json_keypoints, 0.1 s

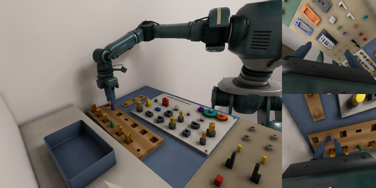R 282 -656 75, -1 1 -100, 54 84 0, 31. L 523 98 271, 0 0 -100, 0 -100 0, 110. Base. Camera 853 -295 420, -84 -31 -44, -30 95 -8
{"right": {"points": [283.1, -656.6, 194.9, 268.1, -677.3, 75.0, 295.5, -634.6, 74.9]}, "left": {"points": [523.3, 98.0, 390.6, 523.4, 33.0, 270.6, 523.4, 163.0, 270.6]}, "base": [0.0, 0.0, 0.000]}

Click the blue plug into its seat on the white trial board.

{"right": {"points": [280.1, -657.2, 180.9, 266.4, -677.5, 60.7, 294.2, -635.0, 61.1]}}
